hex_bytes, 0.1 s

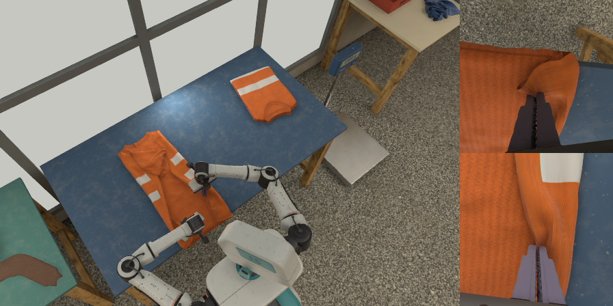R -86 1657 701, 0 100 0, 79 0 61, 4. L -166 1654 509, -25 95 19, -60 0 -80, 3. Base. Camera 1684, 2 87 49, 100 -3 0

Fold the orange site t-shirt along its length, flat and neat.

7FE7E87DC800800800FFF8117FB7D7800800800FFF800800800
